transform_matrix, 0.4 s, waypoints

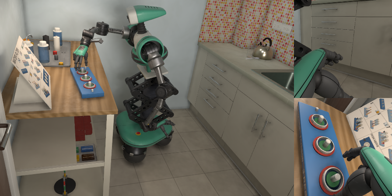R 555 225 915, 3 6 -100, 52 85 7, 96, tips 15 -12 123, 23 105 124, 6 105 125, -10 40 66, -22 39 59. L -112 350 433, -77 32 -55, 60 63 -48, 96, tips 15 12 123, 21 -106 124, 4 -106 125, -13 -107 122, -28 -104 102. Base. Camera 640 1774 1532, -30 -83 -47, -95 28 12
right matrix: -0.854 0.520 0.028 0.555 0.520 0.852 0.062 0.225 0.009 0.067 -0.998 0.915; gripper: 0.096; thumb: 0.015 -0.012 0.123; index: 0.023 0.105 0.124; middle: 0.006 0.105 0.125; ring: -0.010 0.040 0.066; little: -0.022 0.039 0.059
left matrix: -0.197 0.603 -0.773 -0.112 0.705 0.635 0.315 0.350 0.681 -0.483 -0.551 0.433; gripper: 0.096; thumb: 0.015 0.012 0.123; index: 0.021 -0.106 0.124; middle: 0.004 -0.106 0.125; ring: -0.013 -0.107 0.122; little: -0.028 -0.104 0.102
base: 0.000 0.000 0.000

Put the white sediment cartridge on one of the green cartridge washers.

right matrix: -0.854 0.520 0.027 0.562 0.520 0.852 0.062 0.202 0.009 0.067 -0.998 0.918; gripper: 0.079; thumb: 0.015 0.000 0.124; index: 0.024 0.089 0.126; middle: 0.006 0.094 0.125; ring: -0.010 0.040 0.065; little: -0.021 0.039 0.059
left matrix: -0.201 0.605 -0.770 -0.113 0.704 0.636 0.317 0.350 0.681 -0.479 -0.554 0.433
